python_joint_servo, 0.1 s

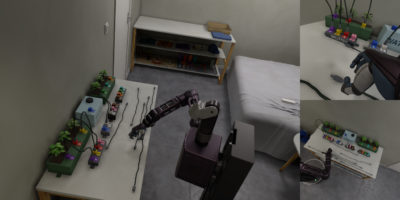R joints 98 74 -123 120 77 -22 42, 428 -181 48, -13 44 -89, 96 28 0, 14, tips 14 20 91, 14 58 91, 5 36 62, -9 34 56, -18 33 50. Torso joints 578. Base. Camera 77 785 1075, 24 -79 -57, -92 -37 12
arm.servo_j([1.711, 1.290, -2.154, 2.098, 1.345, -0.385, 0.738])
arm.gripper.move(0.014)
arm.move_thumb(0.014, 0.020, 0.091)
arm.move_index(0.014, 0.058, 0.091)
arm.move_middle(0.005, 0.036, 0.062)
arm.move_ring(-0.009, 0.034, 0.056)
arm.move_little(-0.018, 0.033, 0.050)
torso.move(0.578)
base.move(0.000, 0.000, 0.000)

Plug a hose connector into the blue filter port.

arm.servo_j([1.633, 1.263, -2.143, 2.086, 1.195, -0.342, 0.852])
arm.move_thumb(0.014, 0.021, 0.091)
arm.move_index(0.014, 0.059, 0.091)
arm.move_middle(0.005, 0.036, 0.063)
